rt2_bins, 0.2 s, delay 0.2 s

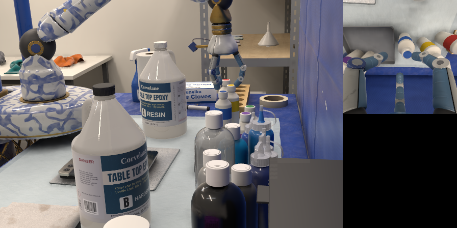R 648 25 190, 4 -1 -100, 51 86 1, 57, tips 0 -37 146, 31 18 146, -31 18 147. Base. Camera 758 -1303 503, -20 94 -29, 98 19 -5

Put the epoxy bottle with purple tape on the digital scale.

0 139 94 129 127 121 128 153 128 128 128 128 128 128 128 128 128 128 128 128
